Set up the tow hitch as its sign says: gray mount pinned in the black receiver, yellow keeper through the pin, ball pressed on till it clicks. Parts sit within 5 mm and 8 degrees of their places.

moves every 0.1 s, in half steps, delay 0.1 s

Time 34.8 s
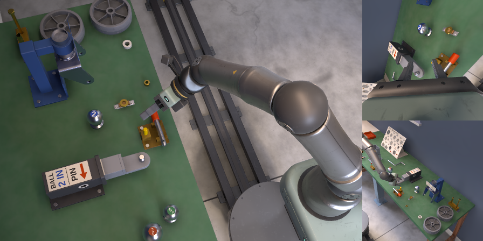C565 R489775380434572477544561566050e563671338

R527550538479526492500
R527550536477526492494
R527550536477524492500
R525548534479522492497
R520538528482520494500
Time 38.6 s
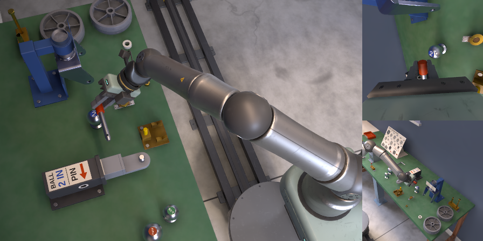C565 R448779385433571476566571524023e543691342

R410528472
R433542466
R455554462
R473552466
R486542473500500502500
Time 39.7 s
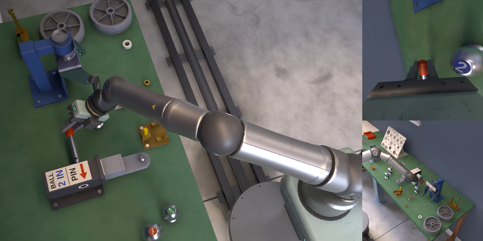C565 R428794373432570476566572524023e532710339

R505500488
R510500475
R513498461
R516498455
R517498447
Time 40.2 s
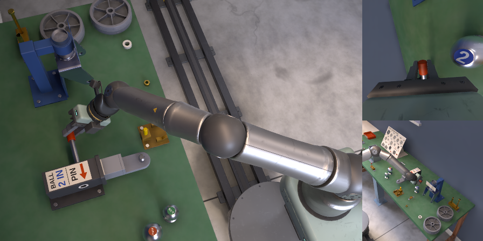C565 R430794368432570476566572523023e533707336

R519500445
R519498447
R516498449
R514500457
R509500469
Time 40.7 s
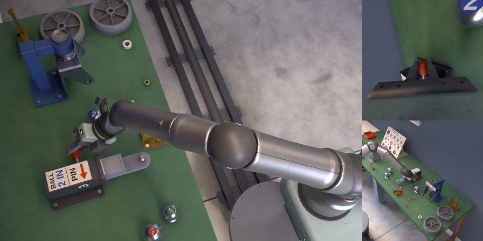C565 R435794353432570476566572523023e537700328

R503498486
R500498496
hold
hold
R500500498500500500525
hold
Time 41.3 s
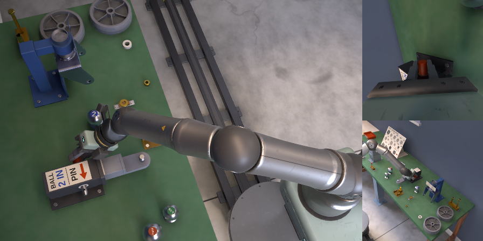C565 R437794349432570476566572524023e538698326

hold
R500502502
R509492507502500500500
R525474512504500500500
R542454520512498499500
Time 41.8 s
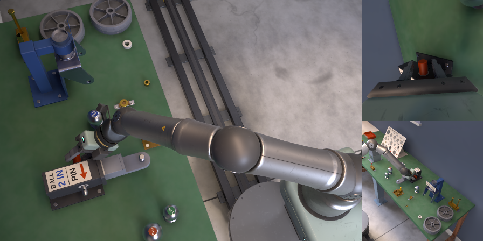C565 R437793350432570477566572524048e538697325

R558442525520494498500
R562440525526492498500
R560446523532492499500
R556452521534492497500
R556456521534492497500
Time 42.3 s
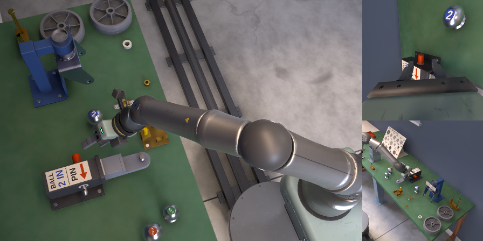C565 R452778356433574488564565541048e551682321

R556464521534492497500
R557472519534492497500e546464478
R555486519534492497496
R552500521534492499500
R552514523534492499497
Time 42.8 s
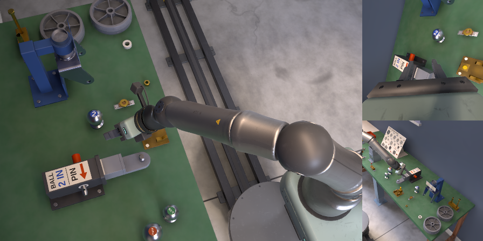C565 R468769362435575508561546565045e564670316

R553528519534492497500
R553540517534492497496
R551548518534492497500e461562396
R548550520534492497497e452586387
R549550518534492499500e451600391
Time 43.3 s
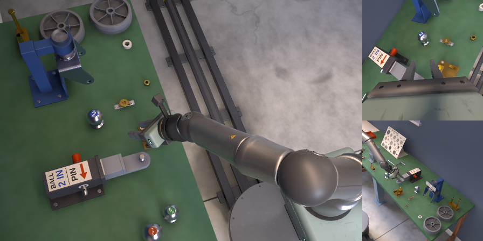C565 R482778368434571526555521581038e563676300

R543542518530494501500
R533532515524496500500
R519522508514496499500
R508508503
hold
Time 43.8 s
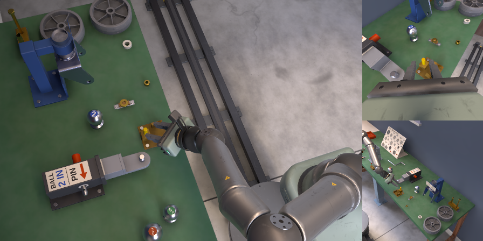C565 R492788372432563539550500586035e554698280

hold
hold
R485516509
R473530516
R470532517
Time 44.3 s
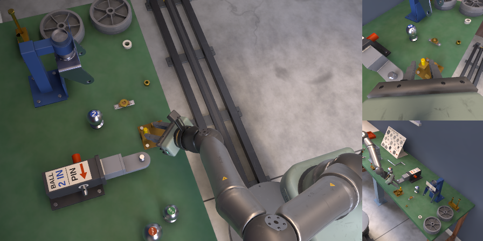C565 R490791373432563539550500586035e552700280

R477526514
R485516511
R492508505
hold
hold
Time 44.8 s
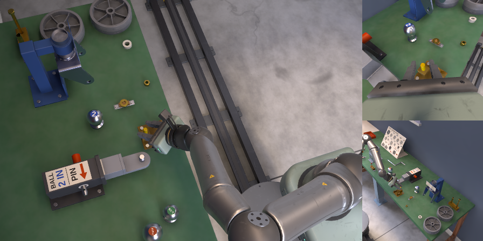C565 R485796376432563539550500586035e546706283

R500500500500500500475
hold
hold
hold
R500500500500500500497
R500500500500500500497
R500500500500500500497
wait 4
R500476500500502500500
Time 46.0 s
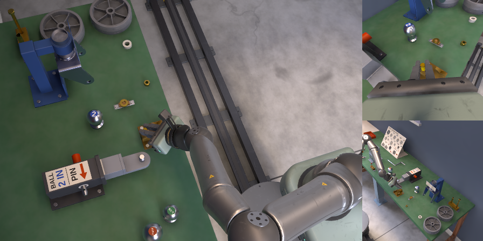C565 R485796376432563539550500586012e546706283

R500448500500506500500
R498422498500508500500
R493408491500512500500
R482408478500516500500
R471414467500518500500
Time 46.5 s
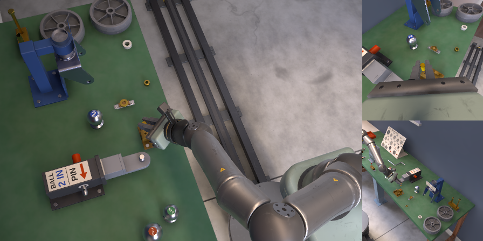C565 R485780375435563543556501583012e556691285

R458434452500522500500
R447452441500524500500
R440470430500524500500
R440484430500526500500
R438494428502524500500
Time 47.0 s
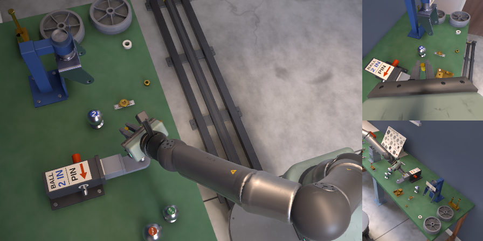C565 R473763361445563555571501570012e569676290

R438498426502524500500e468538481
R440496427500524500500e462546481
R438498426498524500500
R440504429500522500500
R444512433500522500500
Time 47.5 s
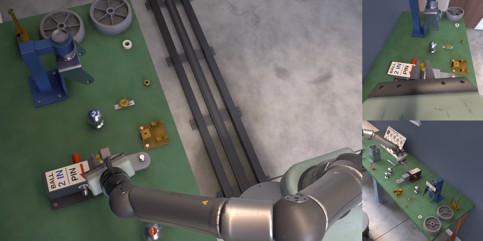C565 R456762340460563567586501551012e560686286

R457534446500520500500
R471554465500518500500
R485554485500512502500
R496546496500506502500
R500524500
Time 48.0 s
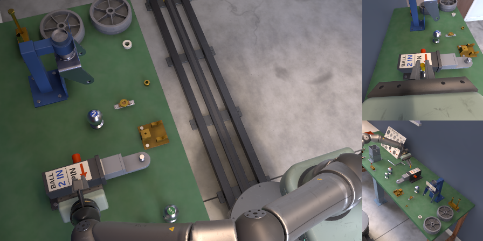C565 R446772327472563573594501535012e547705283

R500508500
R500500500500500500500
hold
hold
hold
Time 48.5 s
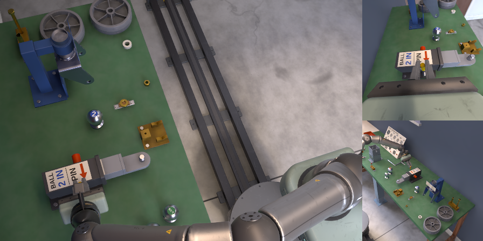C565 R446775327473563573594501534012e546707282

hold
R500502502
R500506502
R500510502
R500512502500500498500
R500510500
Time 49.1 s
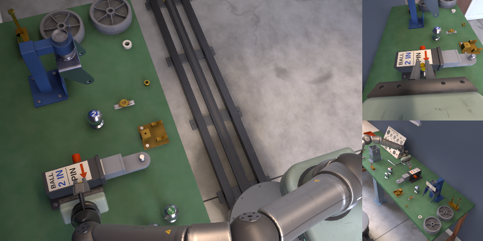C565 R446777328473563573594501534012e546707282

R500510500
R500510500
R500512500
R500510500
R500510500
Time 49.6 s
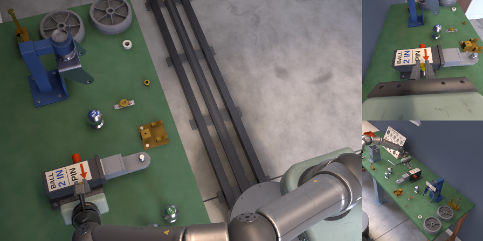C565 R446780328474563573594500534012e545709282

R500510500
R500512500
R500512500
R500510500
R500508500500502500503
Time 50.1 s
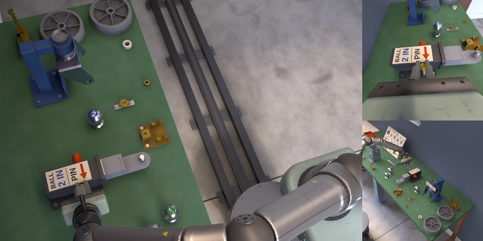C565 R446783328474563573594500534012e545711282

R500506500
R500504500500500500504
hold
R500500500500500500514
hold
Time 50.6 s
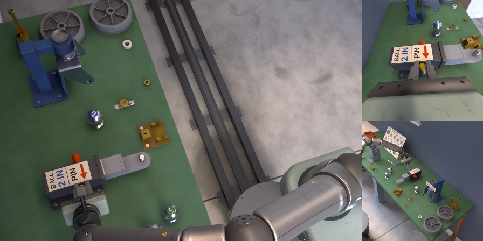C565 R446784328474563573594500533031e544712282

hold
hold
R503478490500496500500
R507452485500492500500e525464488
R510432499500486500500e535444495
R512426525500480500500e537428511
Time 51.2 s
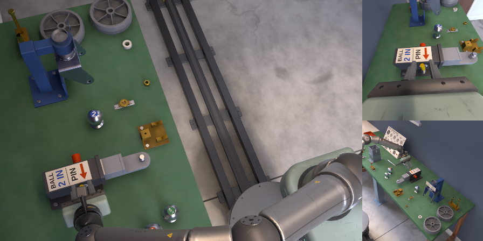C565 R447777326471563572593500538033e547708281

R511430553498478500500e536424525
R512442573498478500503e529430537
R511458583500478500500
R512468587500476500509
R512488587500474498500
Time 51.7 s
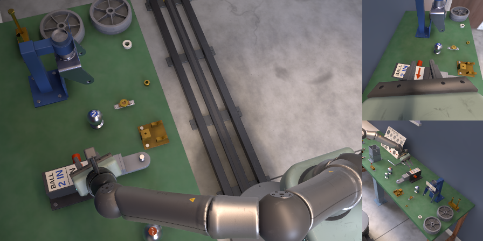C565 R450761344456563564583500556042e556689288

R512514589500474498509
R511542579500474500500
R510560571500476500509
R508570565500478500500
R509572561498478500509
